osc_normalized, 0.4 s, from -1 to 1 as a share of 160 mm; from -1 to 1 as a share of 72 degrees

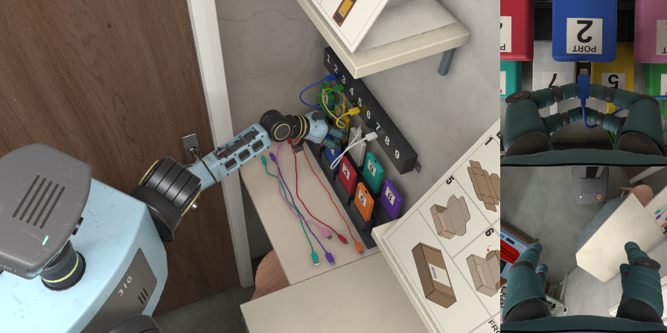R 330 -81 565, 0 0 -100, 0 100 0, 112, tips 19 -66 131, 19 66 131, -19 66 131, -19 -66 131. L 225 762 188, 59 68 -44, -76 65 -1, 6, tips 19 11 107, 19 -11 108, -19 -6 108, -19 4 107. Base. Camera 502 -124 1240, -34 50 -80, 87 49 -6

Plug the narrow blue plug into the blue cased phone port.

[0.000, 0.000, 0.000, 0.000, 0.000, 0.000, -1.00, 0.000, 0.000, 0.000, 0.000, 0.000, 0.000, 0.000, 0.000, 0.000, 0.000, 0.000, 0.000, 0.003, 0.002, -0.044, 0.000, 0.000, 0.000, 0.99, 0.000, 0.000, 0.000, 0.000, 0.000, 0.000, 0.000, 0.000, 0.000, 0.000, 0.000, 0.000, 0.000, 0.000, 0.000]
